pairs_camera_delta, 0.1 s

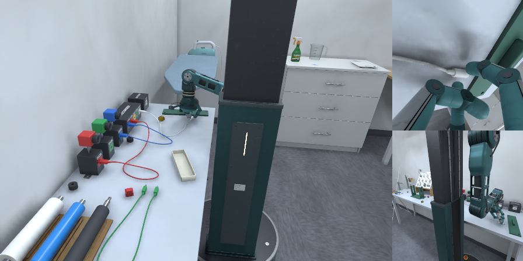R -27 -72 1436, 8 56 83, 21 -82 53, 32, tips 0 29 107, 19 11 152, -18 11 153. Base. Camera 596, 4 -89 -45

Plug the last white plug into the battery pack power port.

position x=+0 y=+7 z=+3 rotation rx=+0.0 ry=-0.2 rz=+0.1 grip=-1 index index_x=+1 index_y=+1 index_z=+0 middle middle_x=+0 middle_y=+0 middle_z=+0 | base forward=+0 left=+0 turn_left=+0.0
